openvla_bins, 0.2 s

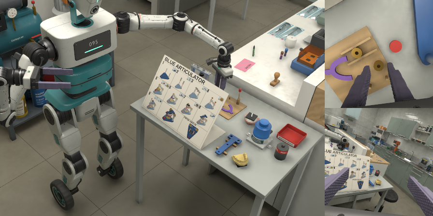R -373 -117 1624, 99 2 16, 13 45 -88, 128. L 304 -95 2193, -5 77 64, -42 -60 68, 37. Base. Camera 2218, 5 -77 -64

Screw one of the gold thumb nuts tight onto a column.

128 128 128 128 128 128 255 130 139 137 128 128 128 74 128 128 128
